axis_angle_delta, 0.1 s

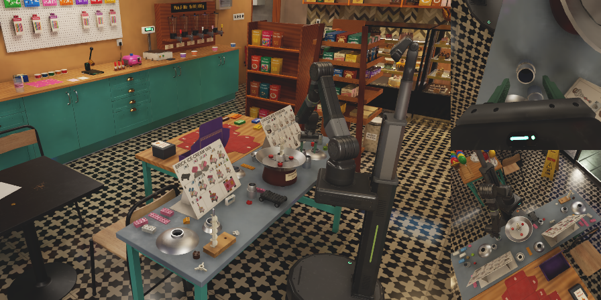R 255 -412 115, 0 0 -100, 99 17 0, 70. Base. Camera 130 1826 1093, 26 -87 -41, -96 -29 0

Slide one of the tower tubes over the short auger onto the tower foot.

position: 0.0 -0.1 -1.4
base: 0.0 0.0 0.0
